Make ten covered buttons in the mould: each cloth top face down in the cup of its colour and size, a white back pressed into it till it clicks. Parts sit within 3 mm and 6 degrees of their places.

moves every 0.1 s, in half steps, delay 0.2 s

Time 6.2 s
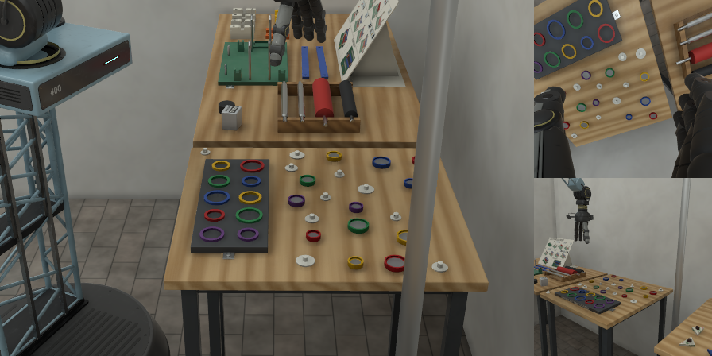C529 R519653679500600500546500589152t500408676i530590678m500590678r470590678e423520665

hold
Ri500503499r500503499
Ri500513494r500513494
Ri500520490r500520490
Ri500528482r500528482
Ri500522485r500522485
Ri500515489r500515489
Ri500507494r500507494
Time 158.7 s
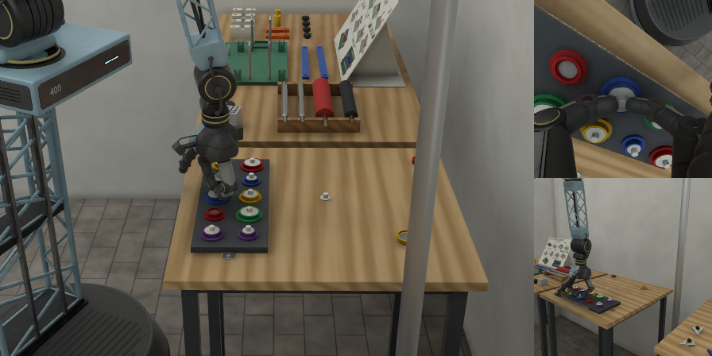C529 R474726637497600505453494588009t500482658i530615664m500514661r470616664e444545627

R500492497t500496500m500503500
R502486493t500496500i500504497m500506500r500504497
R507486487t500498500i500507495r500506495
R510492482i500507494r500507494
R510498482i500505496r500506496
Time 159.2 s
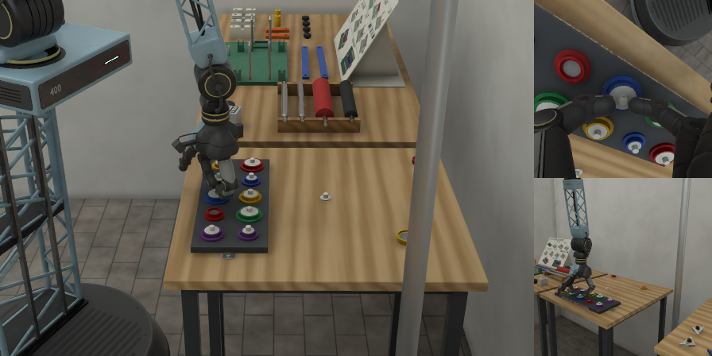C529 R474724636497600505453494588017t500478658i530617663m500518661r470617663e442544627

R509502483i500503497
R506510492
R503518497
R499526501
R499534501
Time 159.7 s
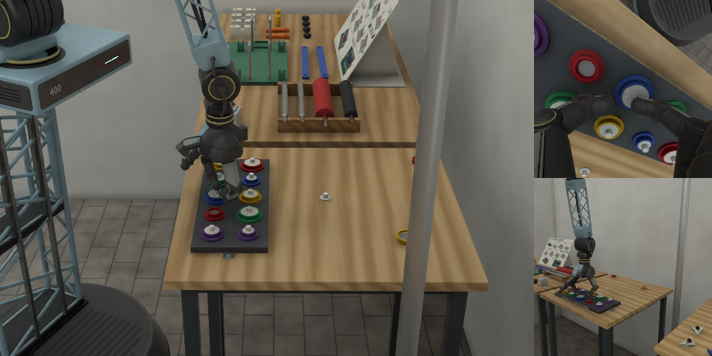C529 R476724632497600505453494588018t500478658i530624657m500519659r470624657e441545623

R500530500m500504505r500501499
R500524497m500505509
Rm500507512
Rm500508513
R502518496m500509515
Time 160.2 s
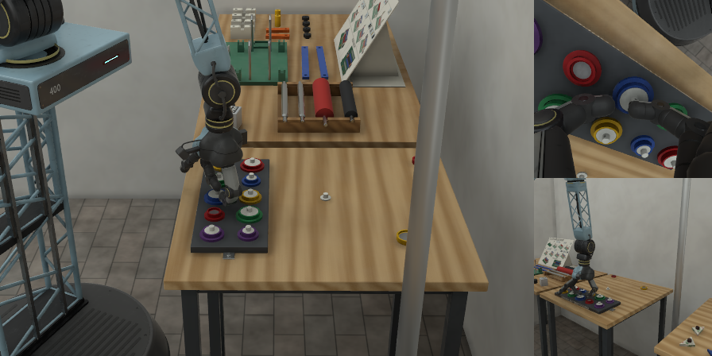C529 R476726633497600506453494588015t500478658i530624657m500516652r470625657e443547623

R502504496m500510516
R504488499m500511516e495488515
R518474502m500512514e491482517
R538466508m500512510e492482515
R570474513e510498513
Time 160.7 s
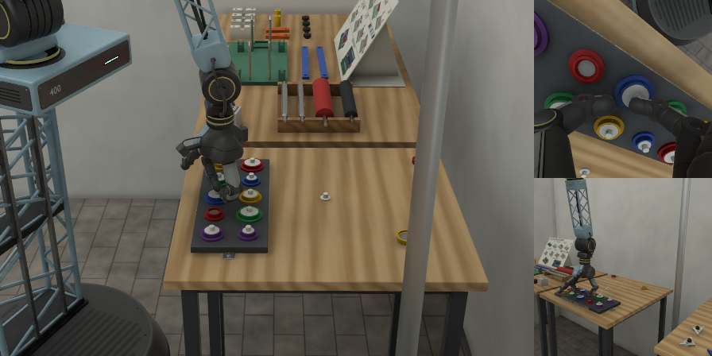C529 R477724632497600506453493588018t500478658i530624657m500519663r470625656e441546622

R597488516m500496494e531520509
R623500519m500492491e546536508
R635500521m500493491e555544509
R641500521e556550510
R638502521e558554512
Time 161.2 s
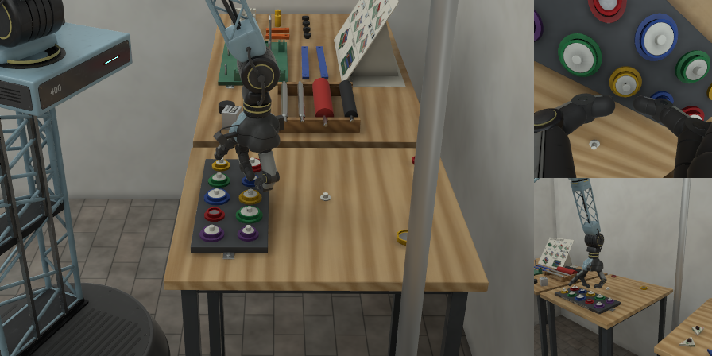C529 R500719636497600505453494588021t500478658i530624657m500522663r470625656e445548625

R627514521e560560512
R608528516e559562513
R580540512
R554544507
R525540504
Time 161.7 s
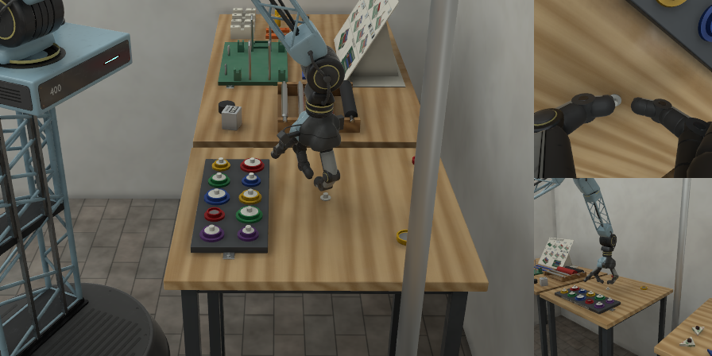C529 R532723641496600505453493588019t500478658i530624657m500520660r470625656e460563627

R508534500
R499520499
hold
R497500500
R500500500
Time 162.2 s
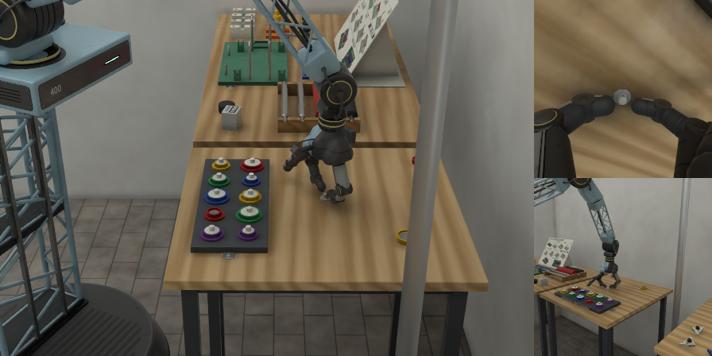C529 R537731642497600505453494588019t500478658i530624657m500520660r470625656e467572628

R500502500m500498500
R499506499t500503500m500495500
R496510498
Rt500504500m500495500
Rt500504500m500495500
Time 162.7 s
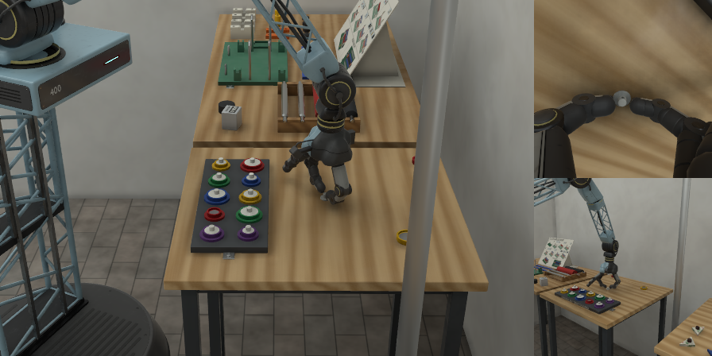C529 R536732642497600505453494588014t500479658i530624657m500517660r470625656e467572628

R500500500t500504500m500495500
Rt500504500m500495500
Rt500500499i500499501m500498499r500498502
Ri500496504r500495504
Ri500495504r500493506
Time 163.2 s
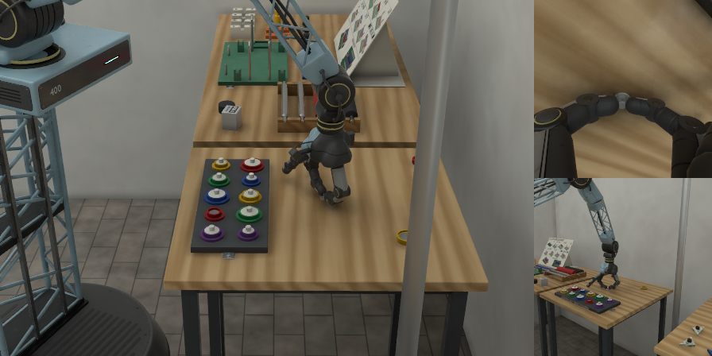C529 R536732642497600505453494588007t500483659i530624657m500513661r470625656e467572628

R500498500i500494505m500499499
R500484500i500495504r500495504
R497466500t500502499i500497503m500498499
R485452492
R466448485
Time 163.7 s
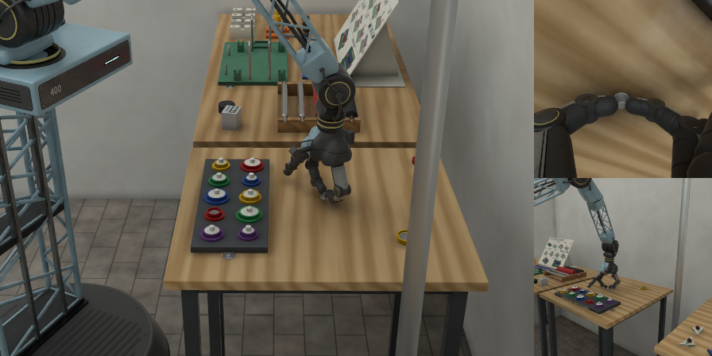C529 R536730642497600505453494588008t500481658i530618663m500513660r470617663e466570628

R440454477i500502498
R419464469
R398480462
R387494456i500499501
R381500455i500497502
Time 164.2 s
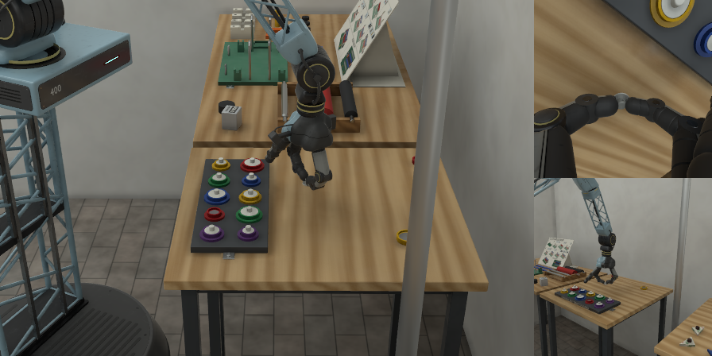C529 R523720636498600505453495588008t500482658i530618662m500513660r470616664e456559626

R381500455
R382500457i500499500
R385500457i500499500
R394500460
R409500465
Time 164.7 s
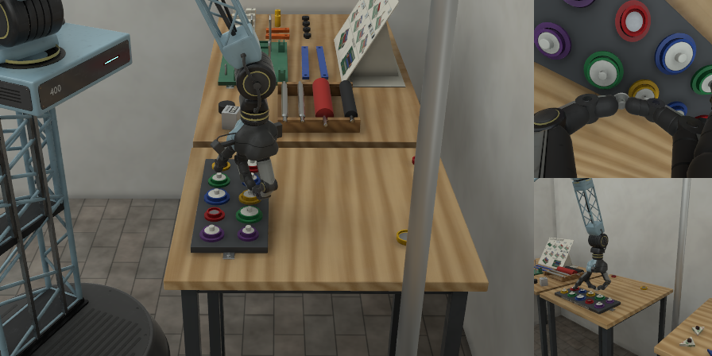C529 R492719625498600505453495588008t500482658i530616664m500513660r470616664e441549619

R434504474
R457510483
R478520491
R492526497
R500520500
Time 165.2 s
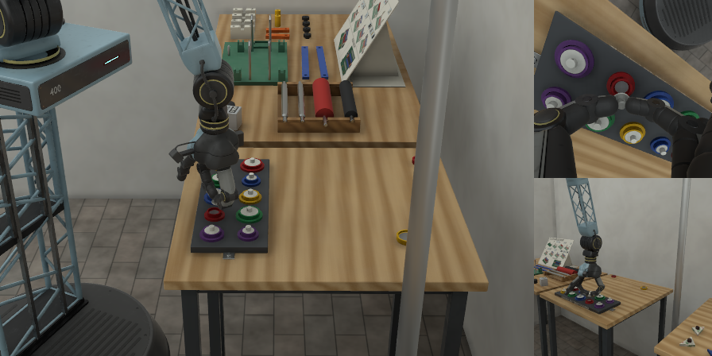C529 R474721618498600505453494588008t500482658i530615664m500513660r470616664e432544614

hold
hold
hold
R497500500
R494500500
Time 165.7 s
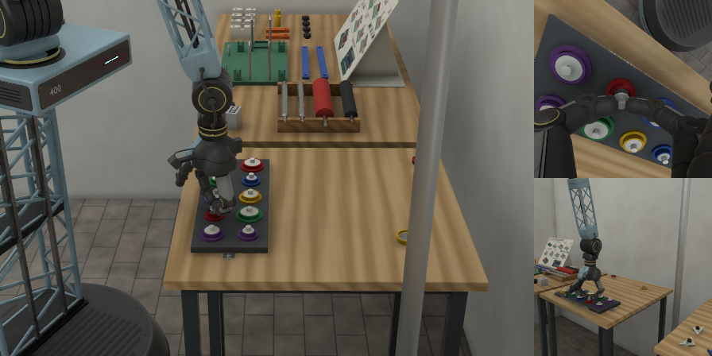C529 R473724618497600505453494588008t500482658i530615664m500513660r470616664e434547614

R494502500
R497506500
R500510500
R500510500
R500506500
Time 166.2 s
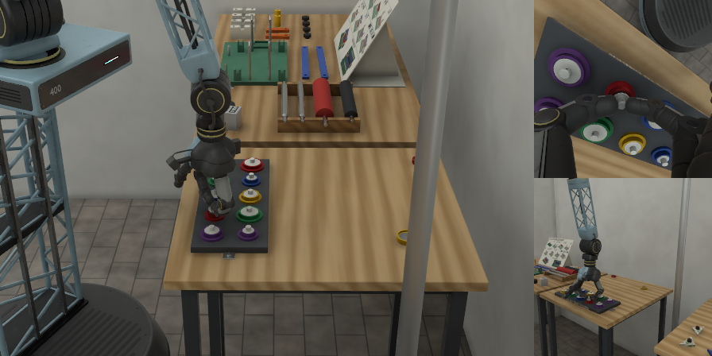C529 R473725618497600505453494588008t500482658i530615664m500513660r470616664e434547614

R500502500
hold
hold
Rt500501500m500499499
R500498500t500499500m500499500
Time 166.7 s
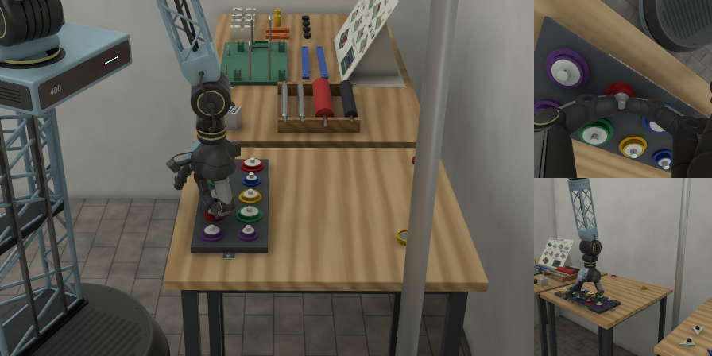C529 R473726618497600505453494588008t500482658i530615664m500513660r470616664e435548613

Rm500501500
Rt500499500
Rt500499500m500502500
R500498500t500498500m500502500
R500492497t500495500m500505500
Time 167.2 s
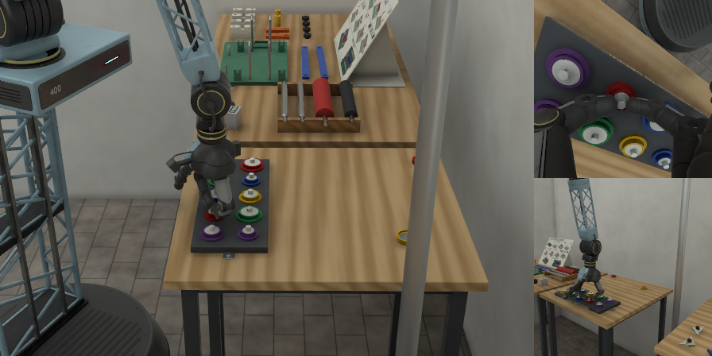C529 R473726618497600505453494588010t500481658i530615664m500514660r470616664e435548613

R503486494t500497500i500504497m500505500r500504497
R509486489i500507495r500506495
R513490482r500507495
R515496481i500506496r500505496
R512502483i500504497r500503497
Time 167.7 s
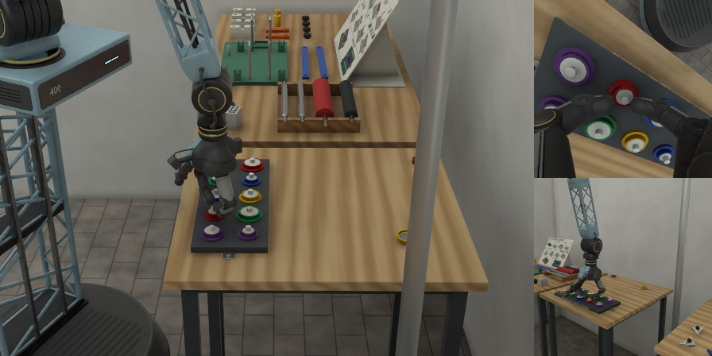C529 R474723616497600505453494588018t500478658i530619661m500519660r470620661e433546613

R505512490
R500520497r500501499
R500526500
R500532500m500503503
R500530500
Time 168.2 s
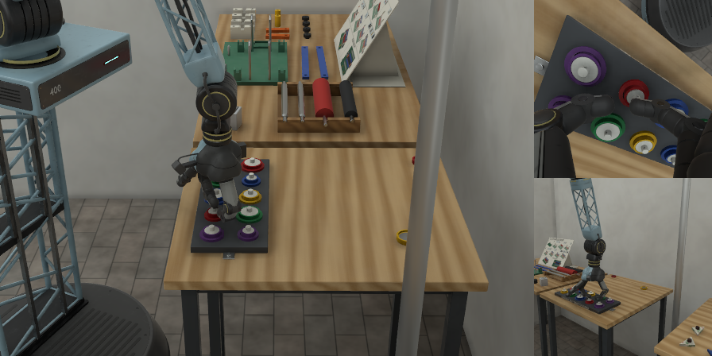C529 R476725614497600505453494588017t500477658i530624657m500517657r470625657e433549610

Rm500506509e521514505
R500522497m500508512
Rm500509514
R500518497t500497500m500514515
R500506497t500493500m500521516
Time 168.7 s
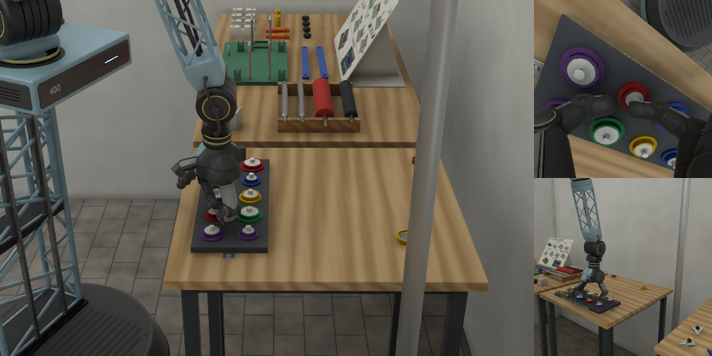C529 R475726614497600506453493588015t500477658i530625657m500516652r470625657e435550609

R501488499t500490500m500528515
R503458506t500488500m500534512
R505428514t500488504m500538511e461448531
R516402523t500488510m500518507e451434544
R526388530t500488515m500501508e445432549
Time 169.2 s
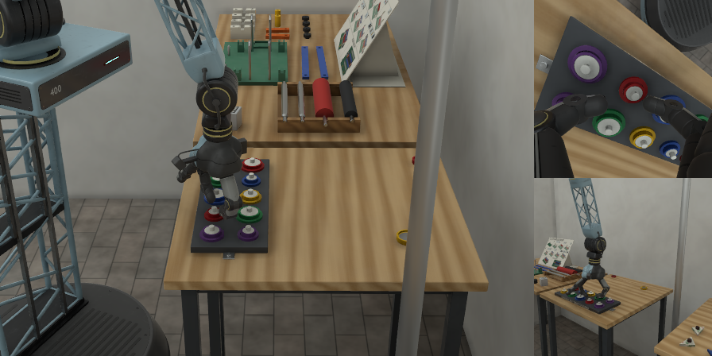C529 R476718614497600506453494588059t500465659i530624657m500548668r470625657e429544612

R530386535t500488514m500494508
R530392538t500488509m500497505
R525412532t500489504m500503503
R521434522t500489501m500508501
R514464512t500489499m500510500
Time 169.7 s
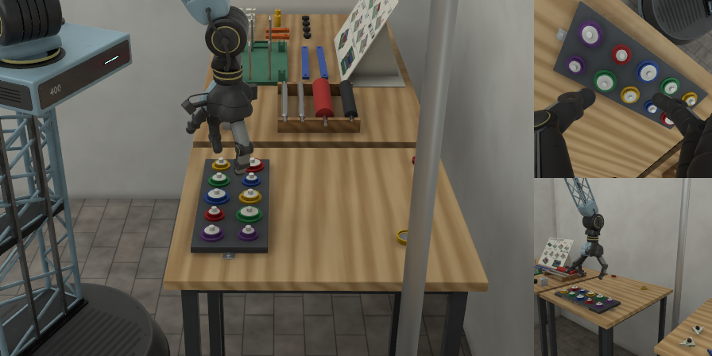C529 R483692622498600505453495588080t500448676i530625657m500551678r470625657e418531623

Rt500489500m500511500
Rt500488500m500512500
Rt500488500m500512500
Rt500488500m500512500
Rt500487499m500511499
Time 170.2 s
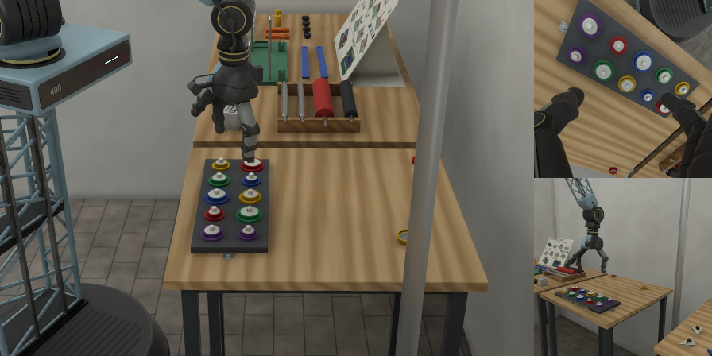C529 R485686625497600505453494588111t500432676i530624657m500566679r470625657e414527627

Rt500487500m500511500
Rt500487500m500511500
Rt500491501m500512500
hold
Rt500495500
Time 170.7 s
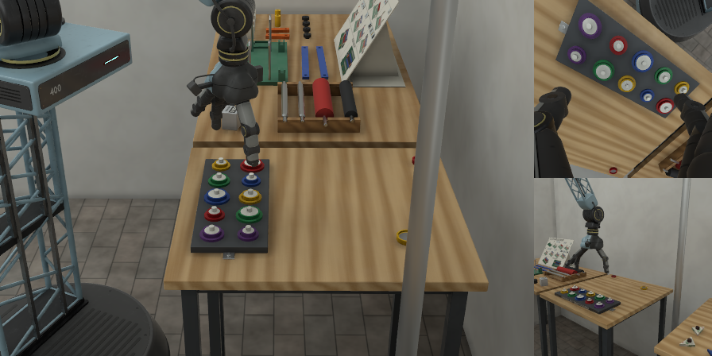C529 R485686625497600505453494588148t500414676i530625657m500585678r470625657e414527627

Rt500496499
hold
hold
hold
hold
